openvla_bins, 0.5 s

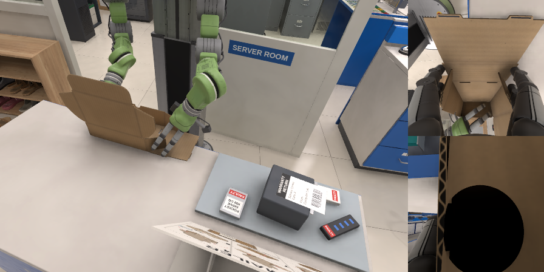R -368 -45 800, -28 92 -25, 95 23 -23, 14, tips 18 -15 144, 18 15 143, -18 17 145, -18 -13 144. L -118 -2 800, -53 52 67, -31 62 -72, 122, tips 19 72 148, 18 -66 150, -18 -73 147, -18 74 147. Base. Camera 573, 6 -73 -68

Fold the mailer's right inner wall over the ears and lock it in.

128 128 128 128 128 128 0 129 130 128 128 128 128 128 128 128 128 130 127 128 128 128 128 128 128 216 128 126 129 128 128 128 128 128 128 128 128 128 128 128 128
